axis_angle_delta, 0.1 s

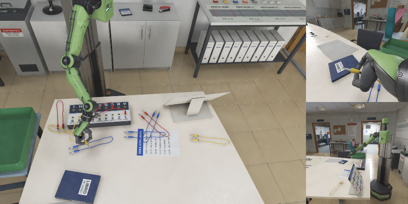R 341 -715 185, 45 -28 -85, -54 -84 -1, 3, tips 18 33 107, 18 58 108, 7 44 67, -10 41 59. Base. Camera 850 -1178 1358, -18 61 -77, 92 38 8

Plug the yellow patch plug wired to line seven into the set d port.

position: 0.0 0.0 0.0; gripper: 0.0; thumb: 0.0 0.3 -0.1; index: 0.1 -0.3 -0.2; middle: 0.0 0.0 0.0; ring: 0.0 0.1 0.0
base: 0.0 0.0 0.0
